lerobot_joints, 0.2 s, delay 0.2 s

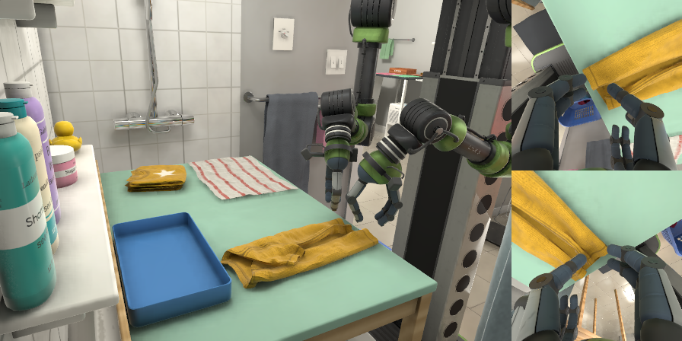R joints -39 -5 123 14 -78 164, 371 51 874, -1 5 -100, -54 -84 -4, 29, tips 0 -24 145, 12 23 146, -12 22 147. L joints -8 -25 140 14 -75 165, 346 153 874, 1 -5 -100, 91 -42 3, 30, tips 0 24 146, 12 -23 147, -12 -23 147. Torso joints 602. Base. Camera 895 693 1238, -41 -85 -34, -91 42 3
{"right_j1.pos": -38.6, "right_j2.pos": -5.2, "right_j3.pos": 123.3, "right_j4.pos": 13.9, "right_j5.pos": -78.1, "right_j6.pos": 164.3, "right_grip.pos": 23, "right_thumb_x.pos": 0.0, "right_thumb_y.pos": -23.8, "right_thumb_z.pos": 145.3, "right_index_x.pos": 11.5, "right_index_y.pos": 23.0, "right_index_z.pos": 146.3, "right_middle_x.pos": -11.5, "right_middle_y.pos": 22.3, "right_middle_z.pos": 146.6, "left_j1.pos": -7.6, "left_j2.pos": -25.2, "left_j3.pos": 139.6, "left_j4.pos": 13.8, "left_j5.pos": -75.0, "left_j6.pos": 164.9, "left_grip.pos": 24, "left_thumb_x.pos": 0.0, "left_thumb_y.pos": 24.0, "left_thumb_z.pos": 145.6, "left_index_x.pos": 11.5, "left_index_y.pos": -23.0, "left_index_z.pos": 146.5, "left_middle_x.pos": -11.5, "left_middle_y.pos": -22.8, "left_middle_z.pos": 146.6, "t1.pos": 601.9, "forward.pos": 0.0, "left.pos": 0.0, "turn_left.pos": 0.0}

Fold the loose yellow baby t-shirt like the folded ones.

{"right_j1.pos": -39.8, "right_j2.pos": -7.8, "right_j3.pos": 120.3, "right_j4.pos": 13.3, "right_j5.pos": -72.4, "right_j6.pos": 164.3, "right_grip.pos": 24, "right_thumb_x.pos": 0.0, "right_thumb_y.pos": -23.8, "right_thumb_z.pos": 144.9, "right_index_x.pos": 11.5, "right_index_y.pos": 22.7, "right_index_z.pos": 146.1, "right_middle_x.pos": -11.5, "right_middle_y.pos": 23.1, "right_middle_z.pos": 146.2, "left_j1.pos": -8.4, "left_j2.pos": -26.7, "left_j3.pos": 135.3, "left_j4.pos": 13.5, "left_j5.pos": -69.2, "left_j6.pos": 164.4, "left_grip.pos": 24, "left_thumb_x.pos": 0.0, "left_thumb_y.pos": 24.1, "left_thumb_z.pos": 145.2, "left_index_x.pos": 11.5, "left_index_y.pos": -23.0, "left_index_z.pos": 146.1, "left_middle_x.pos": -11.5, "left_middle_y.pos": -22.7, "left_middle_z.pos": 146.7, "t1.pos": 601.9, "forward.pos": -0.2, "left.pos": 0.0, "turn_left.pos": 0.0}
